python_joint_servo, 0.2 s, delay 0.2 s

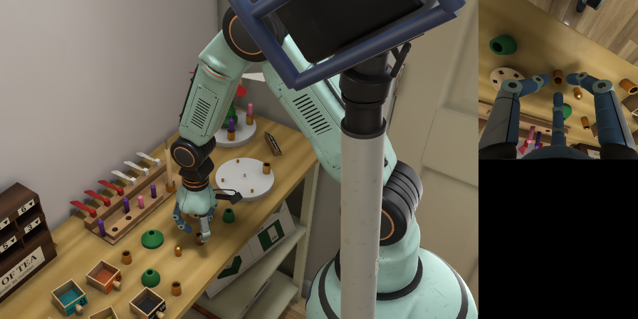R joints -5 28 126 -2 19 -79, 365 33 828, -1 0 -100, 8 100 0, 32, tips 0 -24 146, 21 12 146, -21 12 146. Torso joints 271. Base. Camera -197 725 1815, 41 -63 -65, -83 -55 1
arm.servo_j([-0.082, 0.489, 2.193, -0.034, 0.328, -1.378])
arm.gripper.move(0.032)
arm.move_thumb(0.000, -0.024, 0.146)
arm.move_index(0.021, 0.012, 0.146)
arm.move_middle(-0.021, 0.012, 0.146)
torso.move(0.271)
base.move(0.000, 0.000, 0.000)

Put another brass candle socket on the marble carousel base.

arm.servo_j([-0.084, 0.544, 2.186, -0.039, 0.279, -1.371])
arm.gripper.move(0.023)
arm.move_thumb(0.000, -0.020, 0.146)
arm.move_index(0.017, 0.010, 0.146)
arm.move_middle(-0.017, 0.010, 0.146)
